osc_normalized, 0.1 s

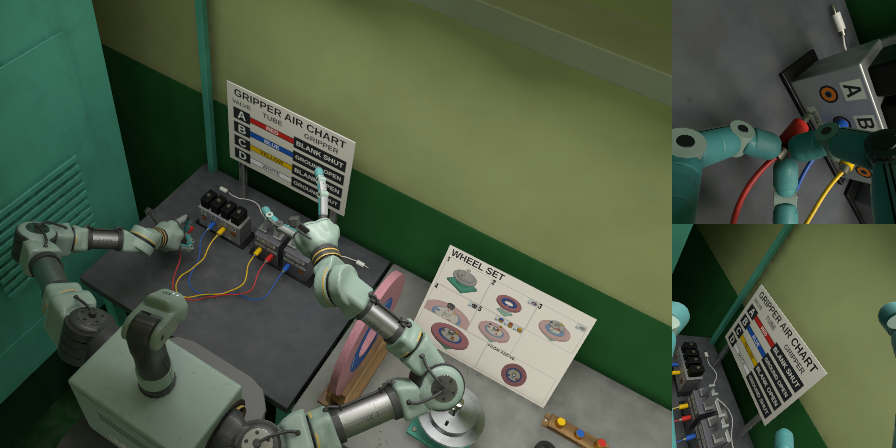R 485 -16 590, 66 75 -7, 75 -65 13, 142, tips 0 -82 147, 71 41 147, -71 41 147. L 581 438 55, 76 4 -65, 65 3 76, 8, tips 0 12 132, 11 -5 132, -11 -5 132. Base. Camera -321 -472 1637, 58 27 -77, 52 -85 9

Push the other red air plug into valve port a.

[0.002, 0.000, -0.001, 0.000, 0.000, 0.000, -1.00, 0.000, 0.000, 0.000, 0.000, 0.000, 0.000, 0.000, 0.000, 0.000, 0.014, 0.001, -0.007, 0.000, 0.000, 0.000, 1.00, 0.000, 0.000, 0.000, -0.006, -0.006, 0.000, 0.000, 0.000, 0.000, 0.000, 0.000, 0.000]
